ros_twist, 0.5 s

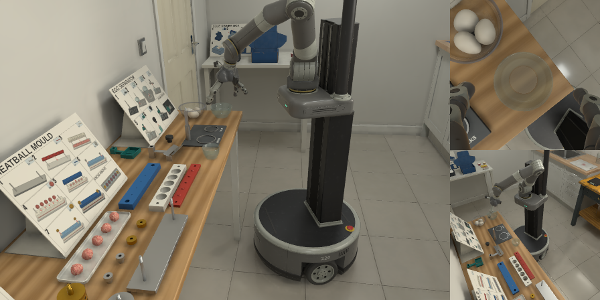R 428 -134 970, 17 -30 -94, -87 -50 0, 148, tips 0 -87 176, 30 125 157, 0 84 178, -30 125 157. Base. Camera 661 1611 1556, -12 -89 -45, -99 15 -5

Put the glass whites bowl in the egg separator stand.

twist: {linear: {x: 0.012, y: -0.013, z: -0.077}, angular: {x: 0.00, y: 0.00, z: 0.00}}
gripper: {position: 0.114}
thumb: {thumb_x: 0.000, thumb_y: 0.031, thumb_z: 0.001}
index: {index_x: 0.000, index_y: 0.000, index_z: 0.000}
middle: {middle_x: 0.000, middle_y: -0.043, middle_z: 0.001}
ring: {ring_x: 0.000, ring_y: 0.000, ring_z: 0.000}
cmd_vel: {linear: {x: 0.000, y: 0.000}, angular: {z: 0.000}}
